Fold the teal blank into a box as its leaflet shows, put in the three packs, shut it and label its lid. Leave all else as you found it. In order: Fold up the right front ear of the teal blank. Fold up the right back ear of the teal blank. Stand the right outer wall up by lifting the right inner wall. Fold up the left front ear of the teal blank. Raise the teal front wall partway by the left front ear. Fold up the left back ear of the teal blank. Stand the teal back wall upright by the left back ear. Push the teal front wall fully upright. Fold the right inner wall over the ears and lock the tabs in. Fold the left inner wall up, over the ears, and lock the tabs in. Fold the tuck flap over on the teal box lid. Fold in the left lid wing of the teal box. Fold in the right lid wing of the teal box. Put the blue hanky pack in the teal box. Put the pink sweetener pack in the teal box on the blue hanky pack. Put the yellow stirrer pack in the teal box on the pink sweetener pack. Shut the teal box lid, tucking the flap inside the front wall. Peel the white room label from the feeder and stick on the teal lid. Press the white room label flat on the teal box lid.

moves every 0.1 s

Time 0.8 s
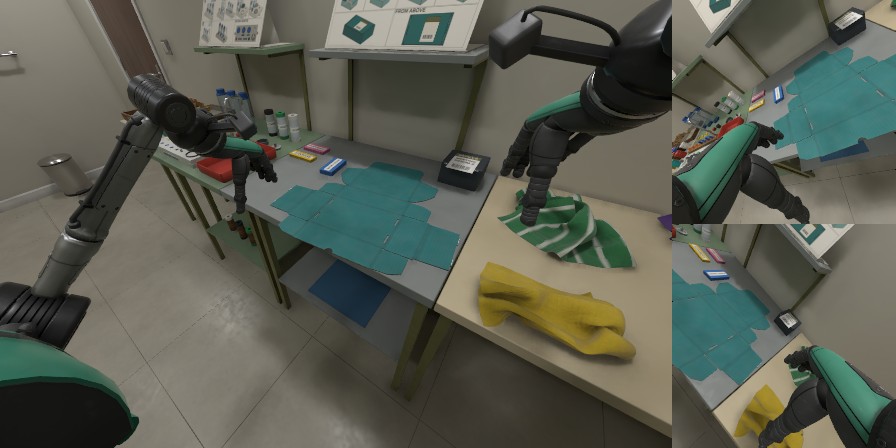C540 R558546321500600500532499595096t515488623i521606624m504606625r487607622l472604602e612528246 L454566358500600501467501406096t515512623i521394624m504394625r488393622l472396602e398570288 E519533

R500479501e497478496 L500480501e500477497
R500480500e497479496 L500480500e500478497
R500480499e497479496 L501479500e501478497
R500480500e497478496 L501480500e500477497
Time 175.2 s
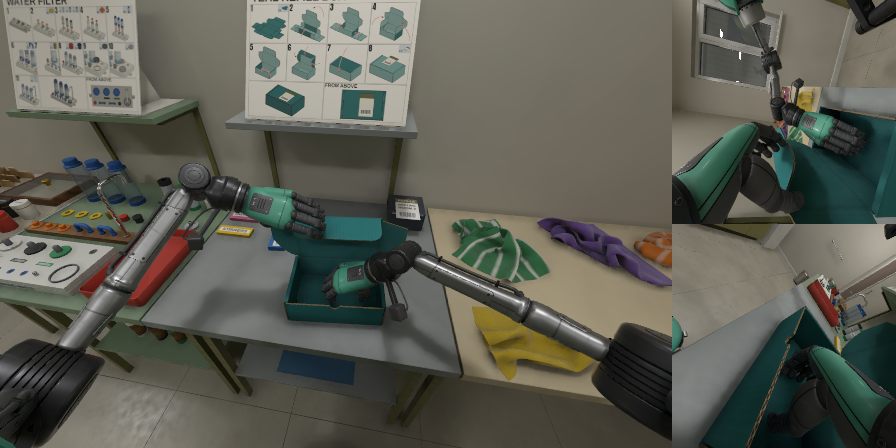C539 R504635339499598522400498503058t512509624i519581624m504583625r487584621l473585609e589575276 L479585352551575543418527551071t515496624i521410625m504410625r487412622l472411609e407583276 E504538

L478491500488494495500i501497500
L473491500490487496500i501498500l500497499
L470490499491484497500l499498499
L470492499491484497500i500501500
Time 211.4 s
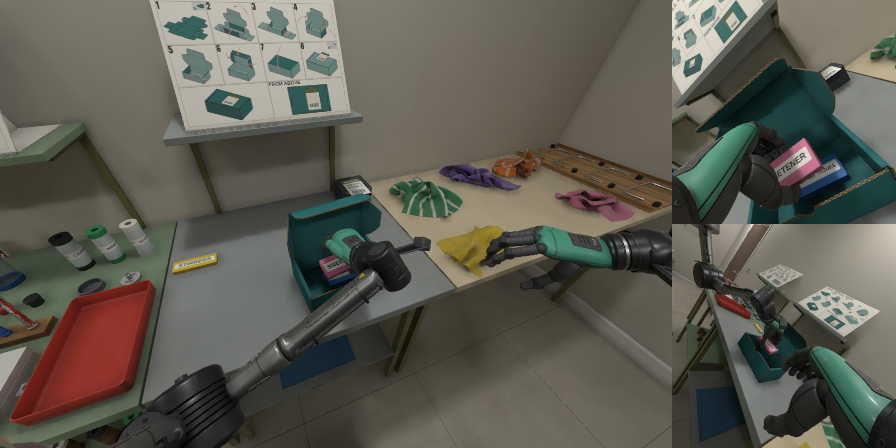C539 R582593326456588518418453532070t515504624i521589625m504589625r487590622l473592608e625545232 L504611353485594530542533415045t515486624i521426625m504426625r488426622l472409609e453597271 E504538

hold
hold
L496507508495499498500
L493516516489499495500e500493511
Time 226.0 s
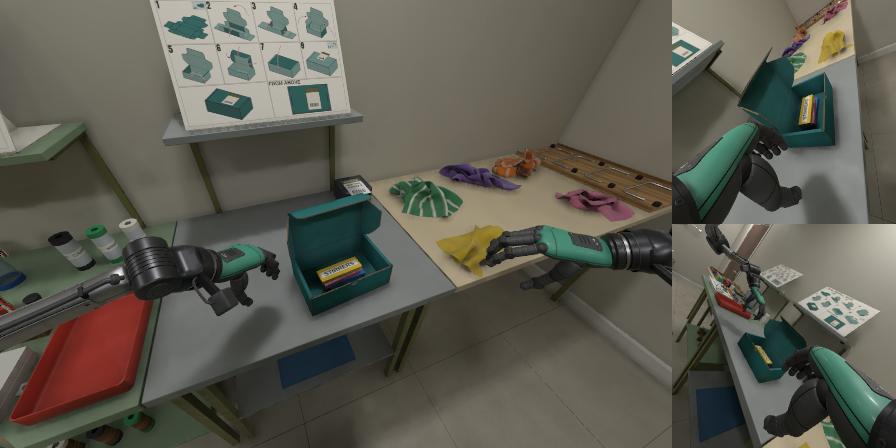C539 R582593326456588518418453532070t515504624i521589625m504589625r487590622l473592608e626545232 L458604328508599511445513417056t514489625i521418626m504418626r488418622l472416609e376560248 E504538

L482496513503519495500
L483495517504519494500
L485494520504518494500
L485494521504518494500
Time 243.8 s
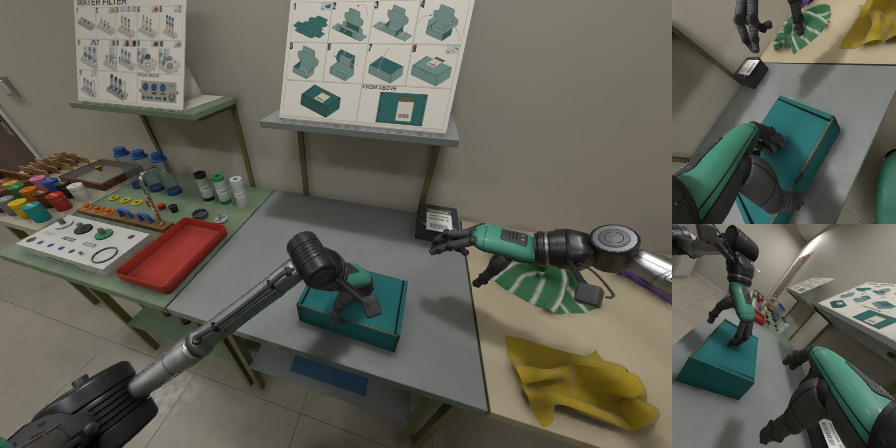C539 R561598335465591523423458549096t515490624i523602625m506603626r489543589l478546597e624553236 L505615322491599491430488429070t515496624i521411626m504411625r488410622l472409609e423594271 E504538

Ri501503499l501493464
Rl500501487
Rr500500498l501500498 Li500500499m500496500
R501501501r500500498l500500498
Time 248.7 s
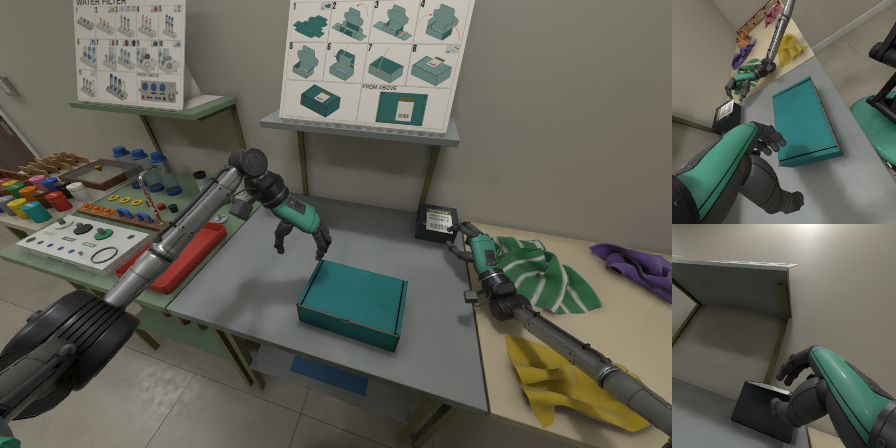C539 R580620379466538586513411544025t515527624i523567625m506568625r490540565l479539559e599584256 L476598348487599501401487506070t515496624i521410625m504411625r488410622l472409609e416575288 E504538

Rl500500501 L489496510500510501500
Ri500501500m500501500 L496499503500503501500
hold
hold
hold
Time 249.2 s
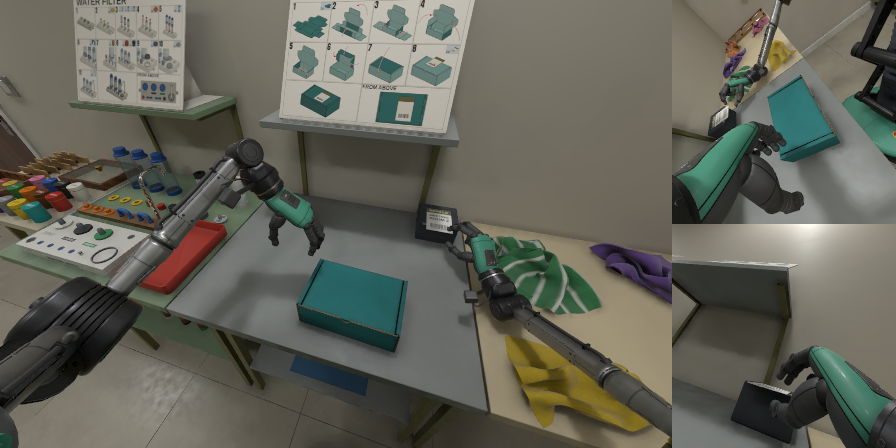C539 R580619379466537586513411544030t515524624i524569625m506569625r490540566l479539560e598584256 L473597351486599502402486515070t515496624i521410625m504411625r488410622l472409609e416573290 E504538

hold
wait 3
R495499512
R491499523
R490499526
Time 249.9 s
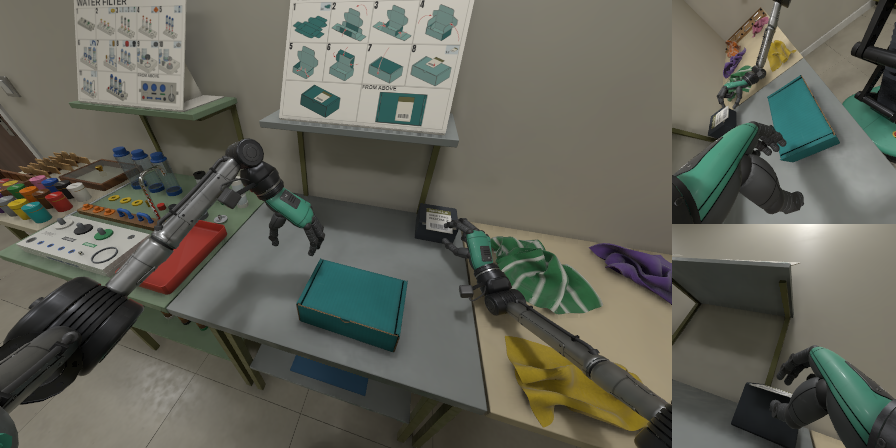C539 R578619384466537586513411544030t515524624i524569625m506569625r490540566l479539560e595584261 L473597351486599502402486515070t515496624i521410625m504411625r488410622l472409609e416573290 E504538

R493500521500501500500
R496500512
hold
hold
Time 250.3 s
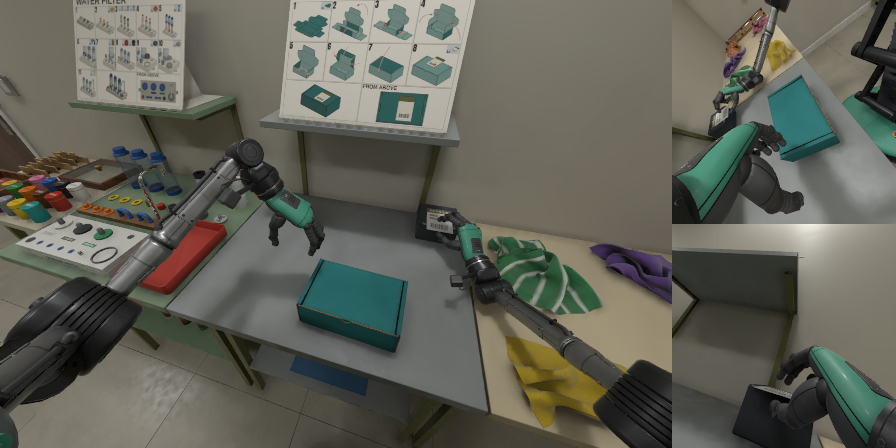C539 R577619390466537586513411543030t515524624i524569625m506569625r490540566l479539560e590583267 L473598351486599502402486515070t515496624i521410625m504411625r488410622l472409609e416573290 E504538

hold
hold
hold
Rt500505500i500496500m500495500
hold
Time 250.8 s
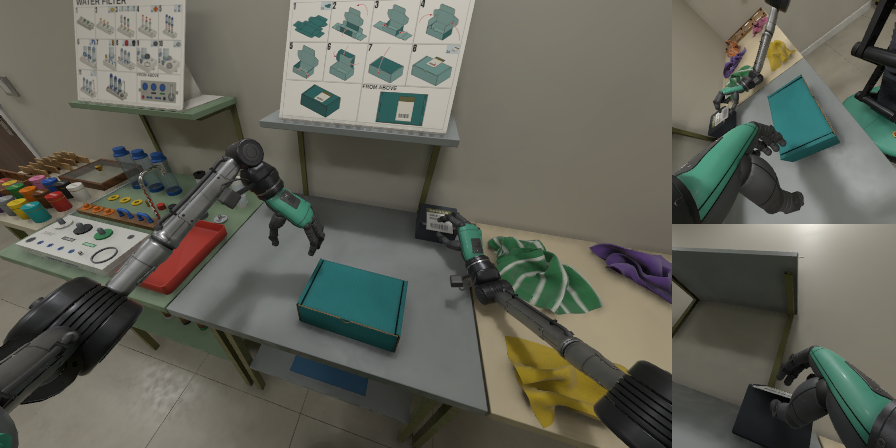C539 R577619390466537587513411544028t515525624i524568625m506568625r490540566l479539560e590583267 L473597351486599502402486515070t515496624i521410625m504411625r488410622l472409609e416573290 E504538

Rt500505500i500495500m500495500
Rt500505500i500495500m500495500
Rt500504500i500495500m500495500
Rt500504500i500495500m500495500
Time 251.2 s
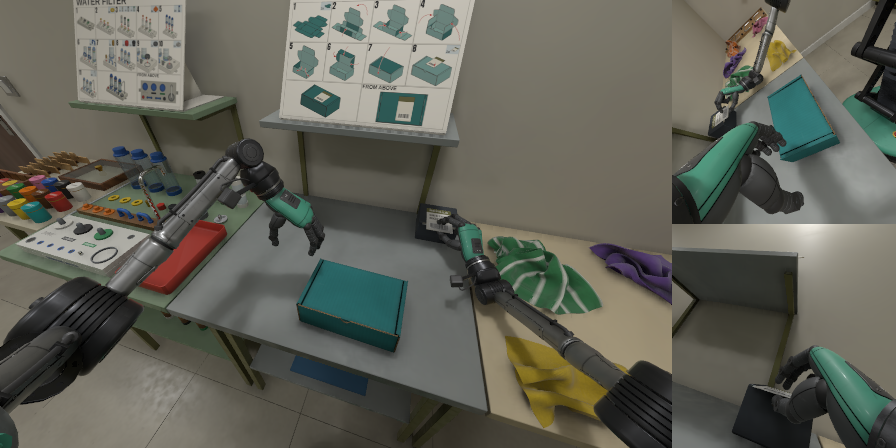C539 R577619390466537587513411544014t515532624i524561625m506560625r490540566l479539560e590583267 L473597351486599502402486515070t515496624i521410625m504411625r488410622l472409609e416573290 E504538

Rt500505500i500495500m500495500
Ri500495500m500495500
Rt500505500i500495500m500495500
Rt500505500i500495500m500495500
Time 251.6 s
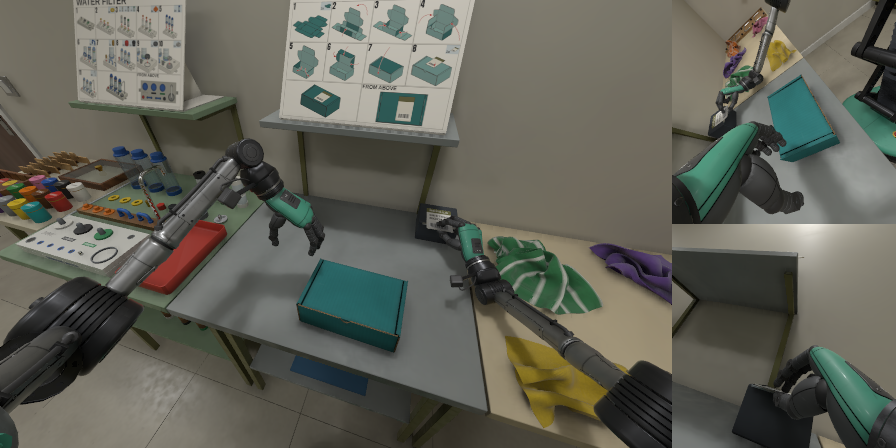C539 R577619390466537587513411543003t515537625i524555626m506555626r490540566l479539560e590583267 L473597351486599502402486515070t515496624i521410625m504411625r488410622l472409609e416573290 E504538

Rt500505500i500495500m500495500
Rt500502499i500499499m500498499
Rt500507497i499498498m500496497r500500498l500500499
Rt501511495i499497498m500494496r500500497l501500497
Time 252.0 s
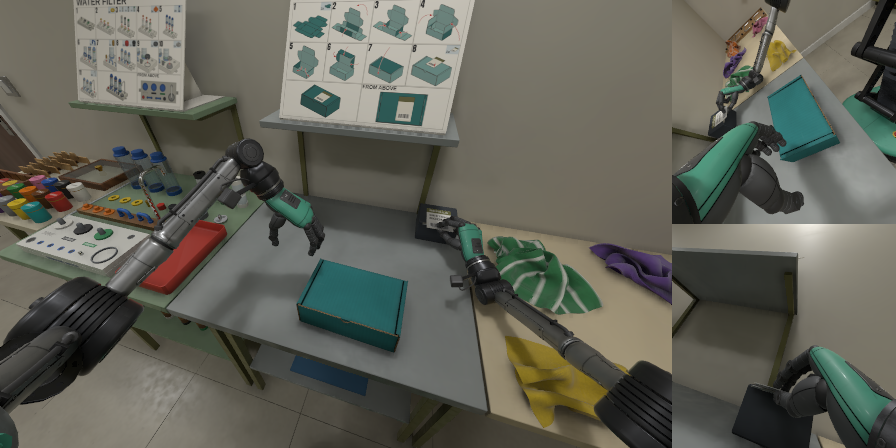C539 R577619390467537587513411543000t515540624i523552624m507554626r490540565l478539559e590583267 L473597351486599502402486515070t515496624i521410625m504411625r488410622l472409609e416573290 E504538

Rt501512495m499493496
R500500500t501510496i499496498r500500497l501501497
Rr500500497
Ri499496499l500500498
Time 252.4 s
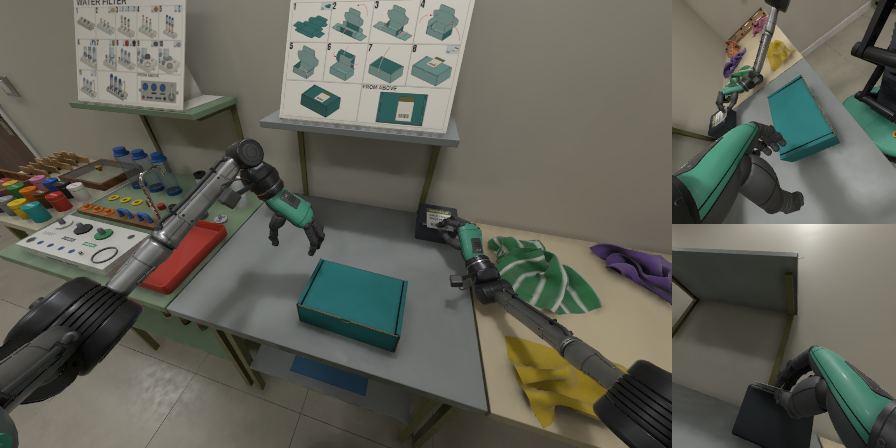C539 R577619390466537587513411543000t515541623i523551624m506554625r490540562l479540556e590583267 L473597351486599502402486515070t515496624i521410625m504411625r488410622l472409609e416573290 E504538

Rr500500497l500500498
R501496499l500500498
R501489497
R501482494i499496498r500501497l500501498
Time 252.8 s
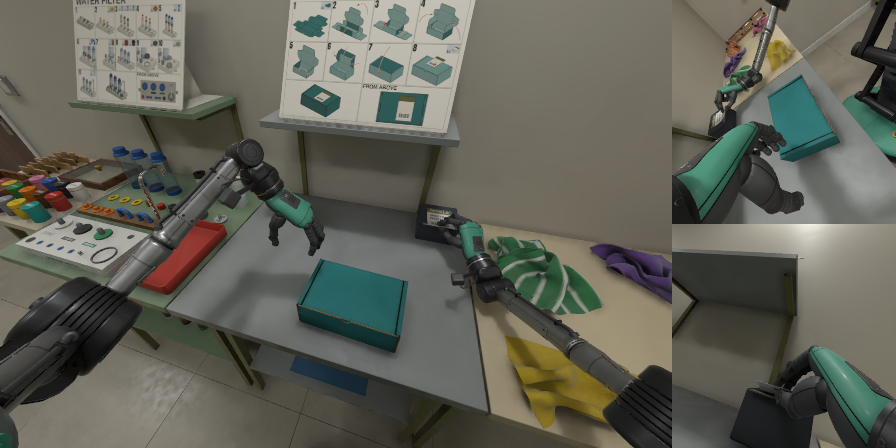C539 R577617389467537586513411544000t515541623i523552625m506552625r490540559l479540553e591583265 L473598351486599502402486515070t515496624i521410625m504411625r488410622l472409609e416573290 E504538

R502479491
R503477490
R504475489t501509497i499495498r500501499l500501499
R504473488e521492482
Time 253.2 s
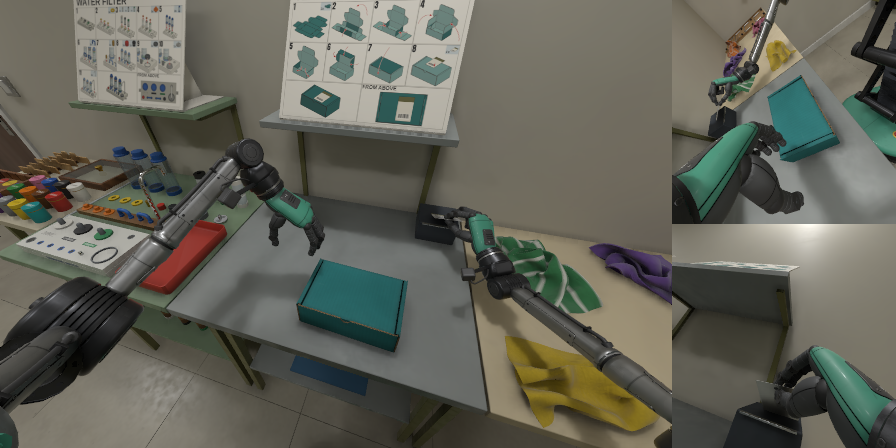C539 R578607385467537587513411544000t515541623i523552625m506552624r490541557l478542551e599582258 L473597351486599502402486515070t515496624i521410625m504411625r488410622l472409609e416573290 E504538

R504472486
R503478489r500501499
R501489494
hold
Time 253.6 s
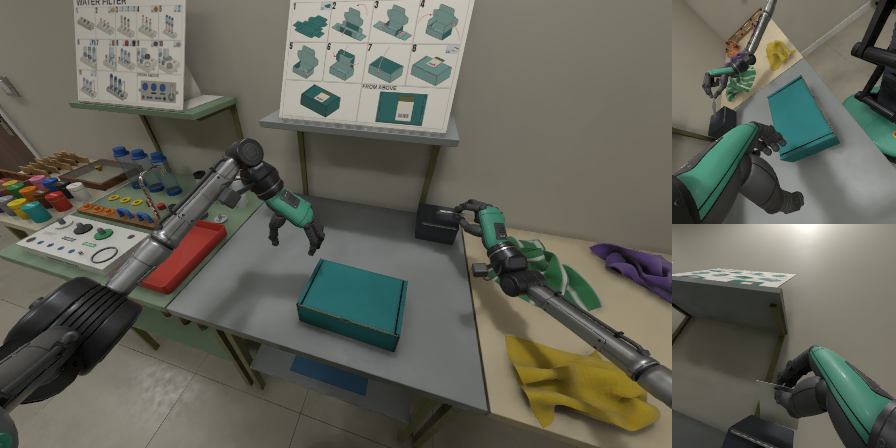C539 R579599381467537587513411543000t515541623i523552625m506552624r490542556l478542551e605579252 L473597351486599502402486515070t515496624i521410625m504411625r488410622l472409609e416573290 E504538

hold
hold
hold
R482500486501500502500t501508498m500496499r499501500
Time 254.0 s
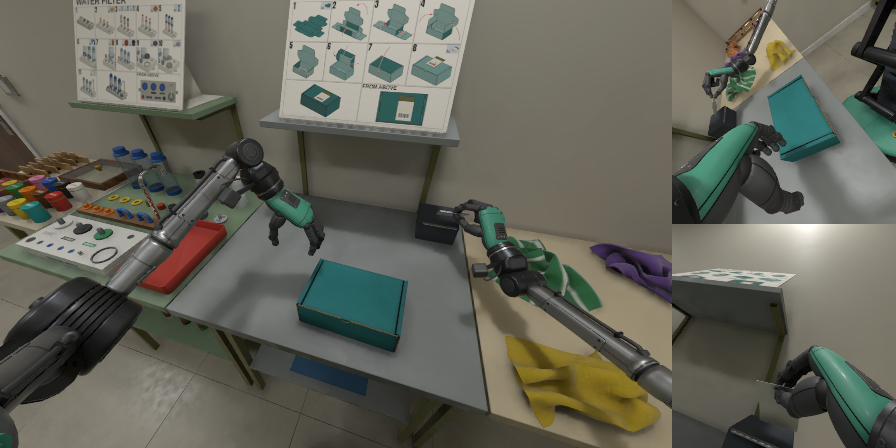C539 R579599381467537587513411543000t515541623i523552625m506552624r490542556l478542551e605579252 L473597351486599502402486515070t515496624i521410625m504411625r488410622l472409609e416573290 E504538

R463499473501501503500t501507498
R455499466501502504500m500497498
R455498466502502504500t501506498m500497498
R455499467502502504500i499496498
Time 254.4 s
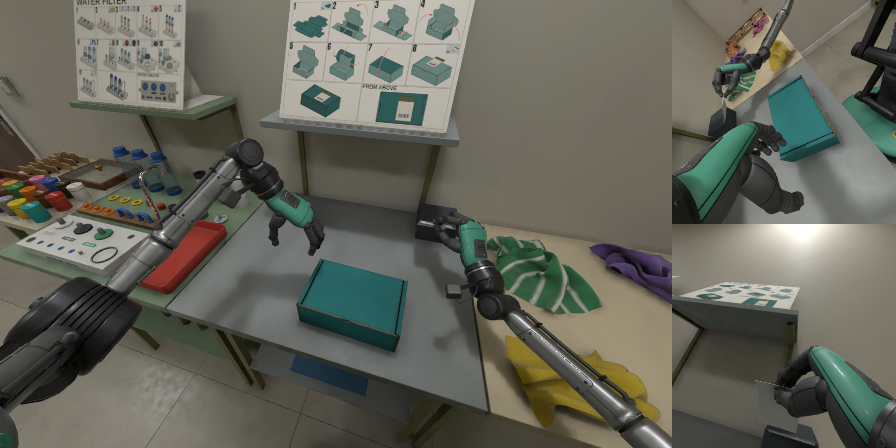C539 R560598367467533588520411541000t515541624i523552624m506553625r489543556l478542551e600590239 L473597351486599502402486515070t515496624i521410625m504411625r488410622l472409609e416573290 E504538

R456499468502502504500
R457499468502502504500t500505498
R456499467502502503500m500497499e472517474
R456498467501502503500e472514475
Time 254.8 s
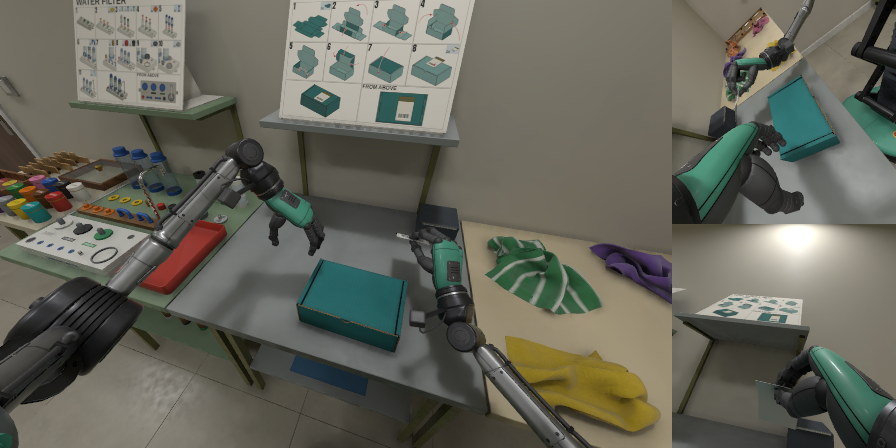C539 R542598353469530590526411538000t515540624i523552624m506553625r489543556l478542551e588599227 L473597351486599502402486515070t515496624i521410625m504411625r488410622l472409609e416573290 E504538

R456498467501502504500i499496499e473512477
R456499468502502504500e474510479
R456500468502502504500e474507481
R457501467502502504500e476505482
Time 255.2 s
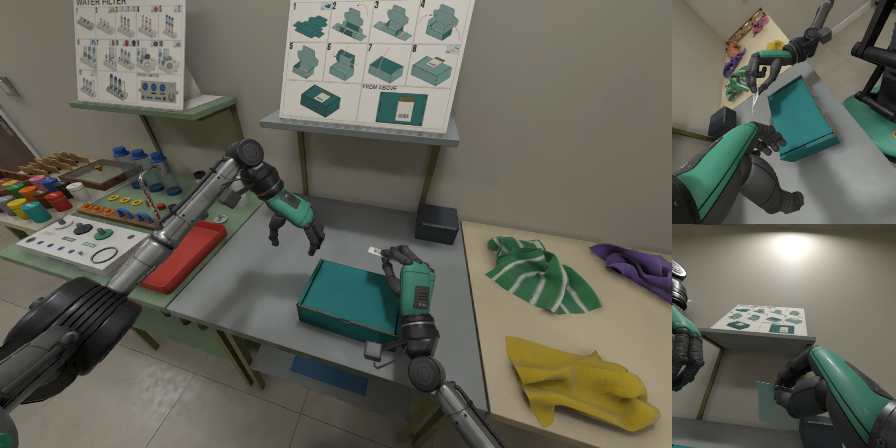C539 R523597339471526592533412535000t515540624i523551625m506552625r489543556l478542551e576604217 L473597351486599502402486515070t515496624i521410625m504411625r488410622l472409609e416573290 E504538

R460504468501502504500e480503484
R471512473501501502500e490501489
R484520479
R493523484
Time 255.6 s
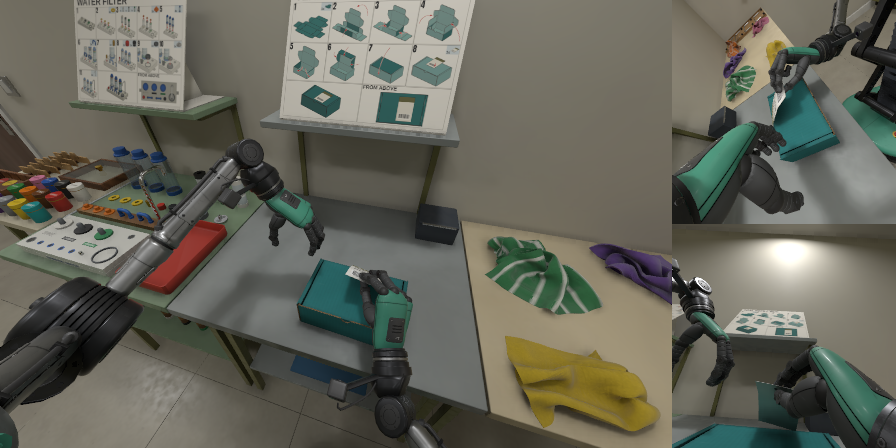C539 R513603328472524593535413533000t515540624i523551625m506552625r489543556l478542551e571604212 L473598351486599502402486515070t515496624i521410625m504411625r488410622l472409609e417573290 E504538

R495521486
R496520488
R496518489
R498510493
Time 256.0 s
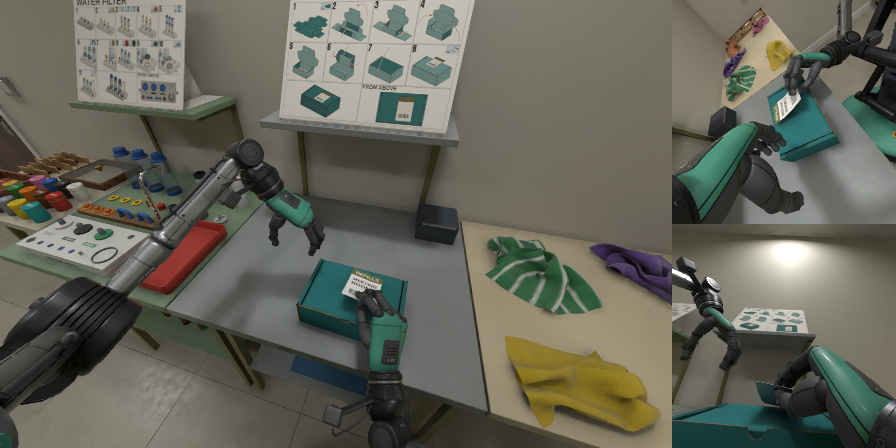C539 R511610323472524593536413533000t515540624i523551625m506552625r489543556l478542551e571604210 L473598351486599502402486515070t515496624i521410625m504411625r488410622l472409609e416573290 E504538

hold
hold
R500500501
L503500499
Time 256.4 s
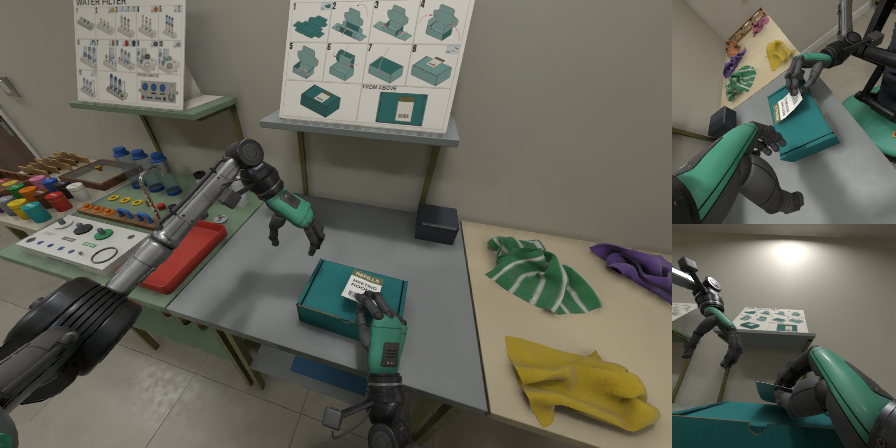C539 R511611323472524593535413533000t515540624i523551625m506552625r489543556l478542551e571604210 L473598351486599502402486515070t515496624i521410625m504411625r488410622l472409609e416573290 E504538

L519505496
L538510492
L548512490
L548512490
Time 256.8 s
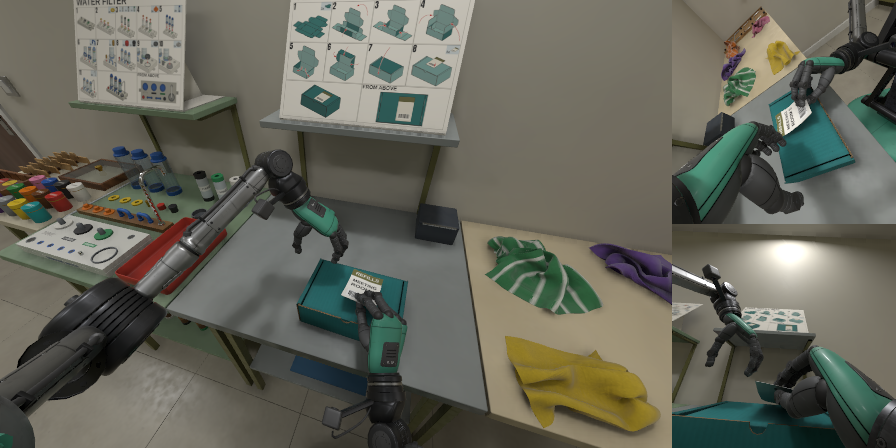C539 R511611323472524593535413533000t515540624i523551625m506552625r489543556l478542551e571604210 L489602348486599502402486515070t515496624i521410625m504411625r488410622l472409609e423575291 E504538

L546515490
L542519490
L530525492
L517528495
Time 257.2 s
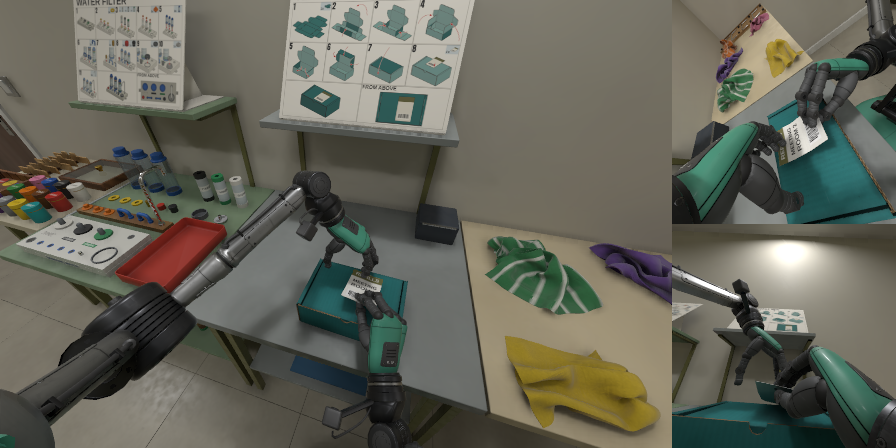C539 R511611323472524593535413533000t515540624i523551625m506552625r489543556l478542551e571604210 L505611344486599502402485515070t515496624i521410625m504411625r488410622l472409609e433578292 E504538

L507522498
L502510499501501499500
L499504500
L499502500500500500500
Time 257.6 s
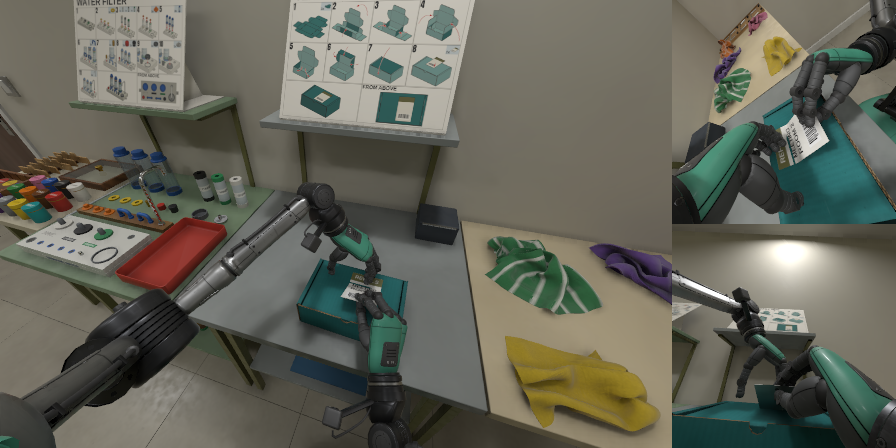C539 R511611323472524593535413534000t515540624i523551624m506553625r489543556l478542551e571604210 L506615344487599503402487516070t515496624i521410625m504412625r488410622l472409609e434580290 E504538

L499502500i500500501
Lm500498501
Rt501504499i500498499m500498499
R500499499t500501500i500499500m500499500 L499503500
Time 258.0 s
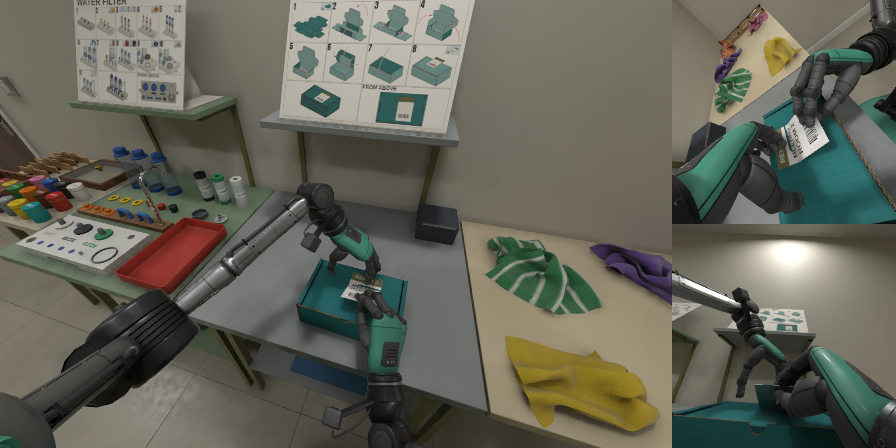C539 R511611323472524593535413533000t515539624i523551624m506553625r489543556l478542551e571604210 L506615344487599503402487516070t515496624i521411626m504412625r488410622l472409609e434580290 E504538

R500498499t500499500i500501500m500501500 L499504500
R500497500t500499500i500502500 Lm500497501
R500497500t501499500i500503500m500503500
R500497500t501498500i500503500m500503500
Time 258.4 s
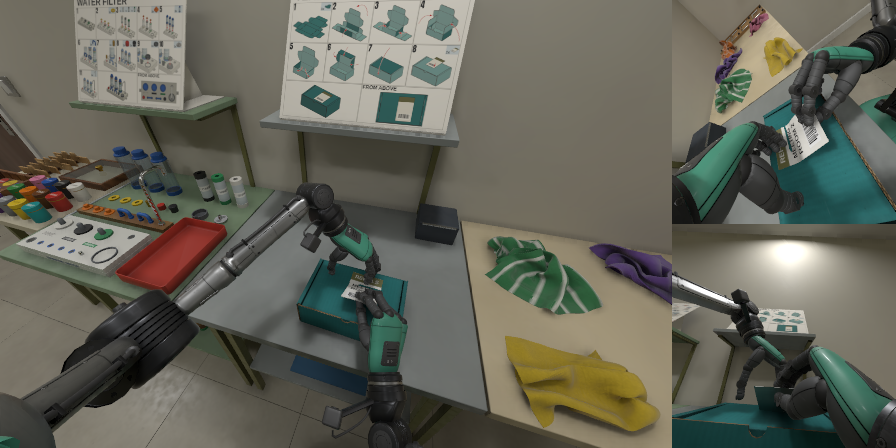C539 R511610323472524593535413533002t513537624i523553624m506554625r489543556l478542551e571604210 L506615344488599503402487516069t515496624i521411626m504412625r488410622l472409609e434580290 E504538

R500497500t501495499i500507500m500508500r500499501l500499501
Rt502491500i500509501m500509500r500500503l500500503 Li500500499m500496501
Rt503491500i501508501r500499504l501498505
Rt504493500i501505501r501497505l501499503 Lm499495501
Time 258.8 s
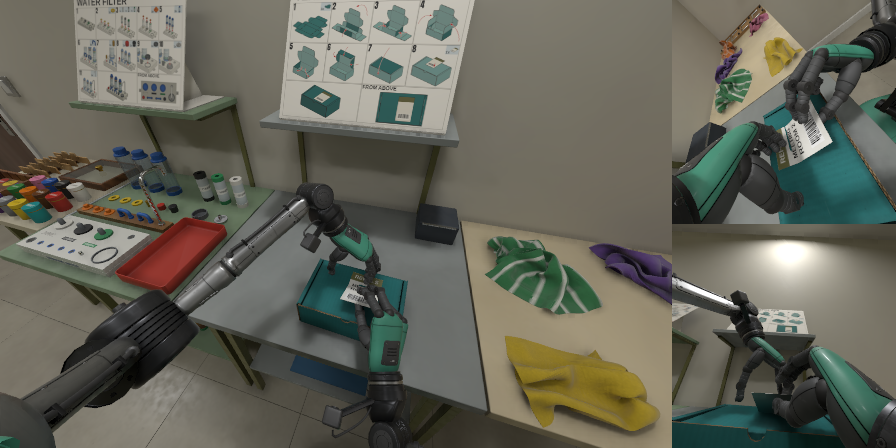C539 R511609323472524593535413533021t514527624i523562625m506564625r490542560l478540555e571604210 L506615344488599503402487516069t515496624i521411625m504412625r488410622l472409609e434580290 E504538

Rt504495500r501497504l501498504
Rr500498504l501499504
Rt502500500i500501500r500500502l501499503
Rt502502500r500500502l500500502
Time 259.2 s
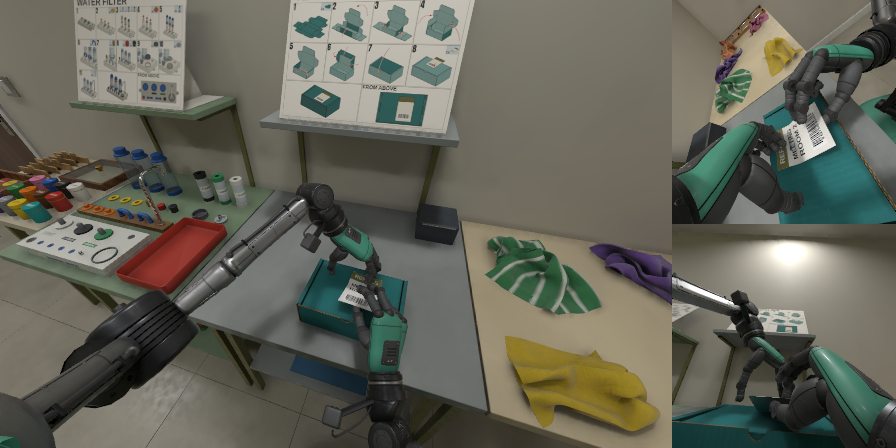C539 R511610323472524593535413533026t516523624i524564625m506564625r490539564l479539559e571604210 L506615344488599503402488516070t515496624i521411625m504411625r488410622l472409609e434580290 E504538

Rt501503500r500501501 Lm500496501
Rt501503500r500501501
R500500498t501503500r500501501
R500500496t501503500
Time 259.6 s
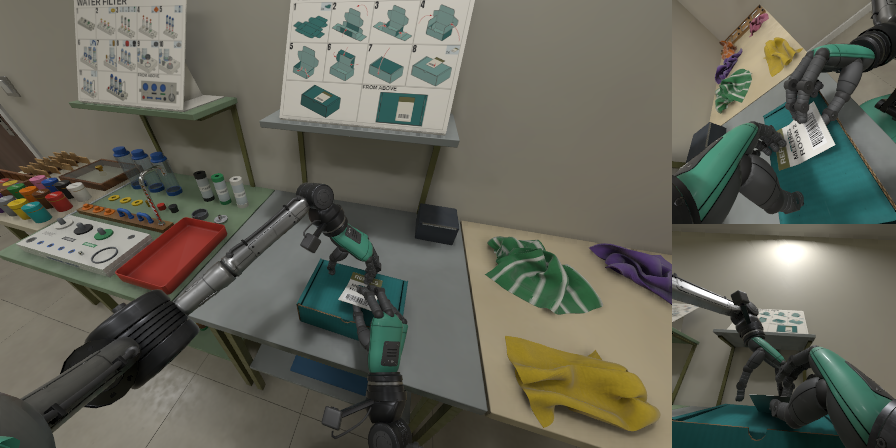C539 R511610323472524593535413533024t516525624i524564625m506564625r490540565l479539560e571604210 L506615344488599503402488516070t515496624i521411625m504411625r488410622l472409609e434580290 E504538

R500500493 Lm500495501
R500499491t500503500
R499500491t499502500
R498500491
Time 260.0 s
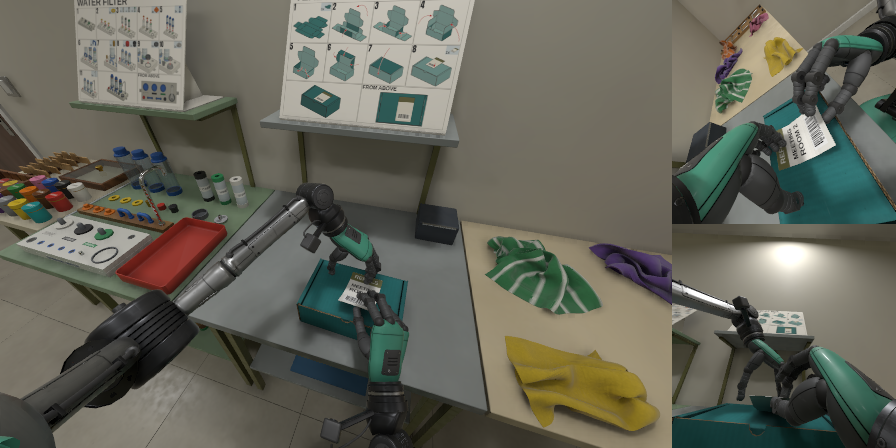C539 R510609319472524593535413533020t516529624i524564625m506564625r490540566l479539560e572603207 L506615344488599503402487516070t515496624i521411625m504411625r488410622l472409609e434580290 E504538

R497500490 Lm500496502
R498500489t499500500
R504497487
R512492487 Lm500495501
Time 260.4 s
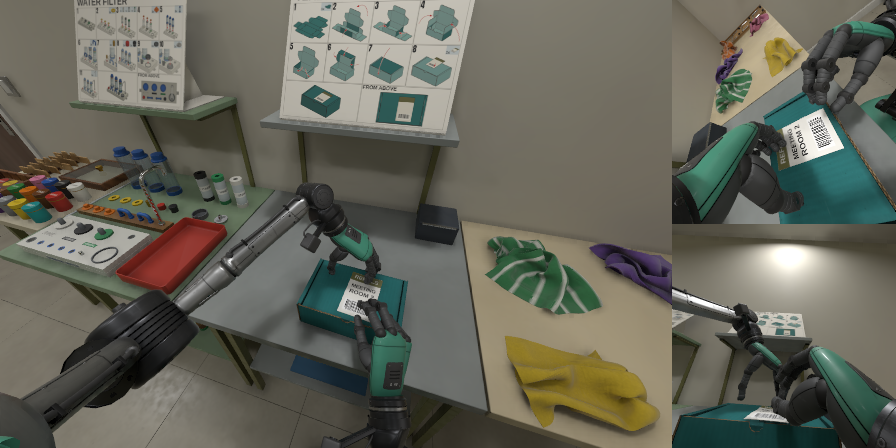C539 R511608313472524593535413533020t515529624i524564625m506564625r490540566l479539560e574601204 L506615344488599503402488516070t515496624i521411625m504411626r488410622l472409609e434580290 E504538

R525489488 L499504500
R536487489e533482488 L499503500
R541487490e537478489
R542486491e536475489
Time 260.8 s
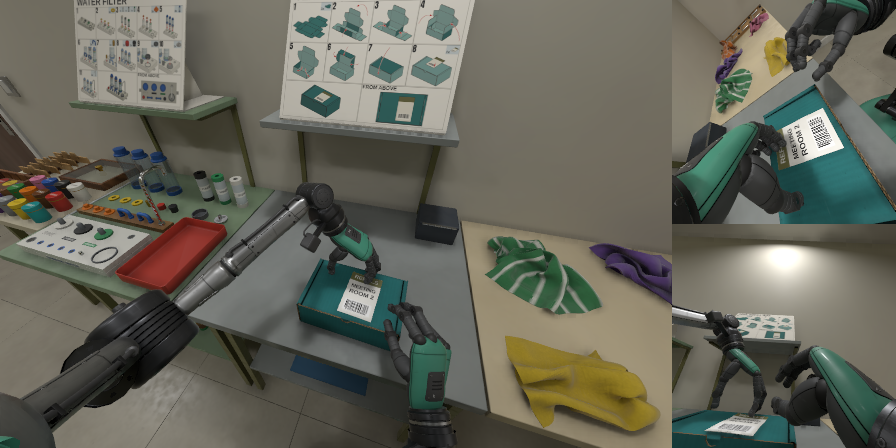C539 R526603308471524593535413534020t515529624i524564625m506564625r490540566l479539560e586594198 L506615344488599503402487516070t515496624i521411625m504411626r488410622l472409609e433580290 E504538

R542486490e535472490
R539487491500501500500e532471492
R525492495
R509497499
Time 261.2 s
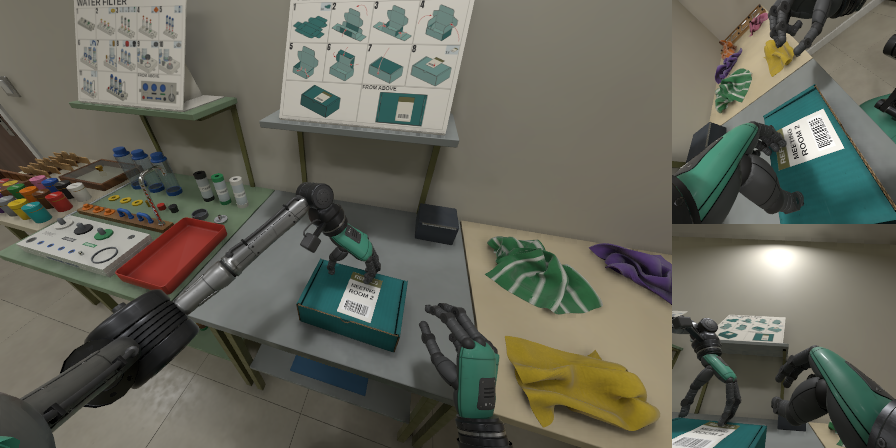C539 R539598305471525593535413534020t515529624i524564625m506564625r490540566l479539560e599583195 L506615344487599503402487516070t515496624i521411625m504411626r488410622l472409609e433580290 E504538

hold
hold
hold
hold
R501501501 Lm500496500
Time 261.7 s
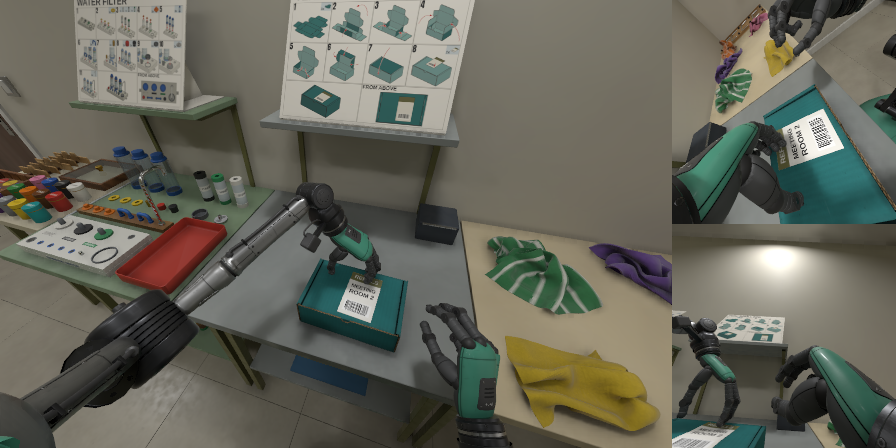C539 R539598305472524593535413534020t515529624i524564625m506564625r490540566l479539560e599583195 L506615344488599503402487516070t515496624i521411625m504410626r488410622l472409609e434580290 E504538

hold
hold
hold
hold
